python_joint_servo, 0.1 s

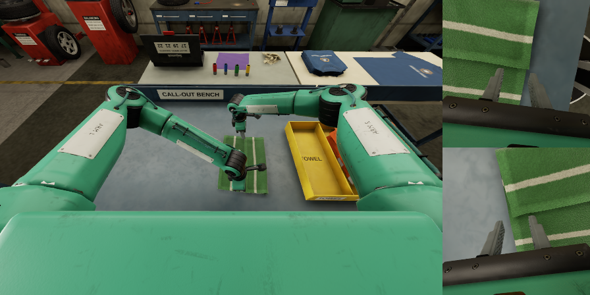R joints 82 15 -113 70 -96 78 -24, 655 -126 850, -3 -26 -97, -99 12 0, 40. L joints 81 6 -118 111 64 -53 17, 360 -98 850, -2 -25 -97, -99 12 -1, 40. Torso joints 718. Base. Head 0 56. Camera 128 -1 1497, 56 0 -83, 0 -100 0
right.servo_j([1.430, 0.268, -1.966, 1.228, -1.680, 1.354, -0.424])
right.gripper.move(0.040)
left.servo_j([1.405, 0.113, -2.058, 1.936, 1.115, -0.932, 0.293])
left.gripper.move(0.040)
torso.move(0.718)
base.move(0.000, 0.000, 0.000)
head.move(0.001, 0.976)

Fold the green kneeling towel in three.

right.servo_j([1.428, 0.172, -1.983, 1.159, -1.675, 1.426, -0.398])
left.servo_j([1.397, 0.228, -2.064, 1.989, 1.068, -0.848, 0.249])
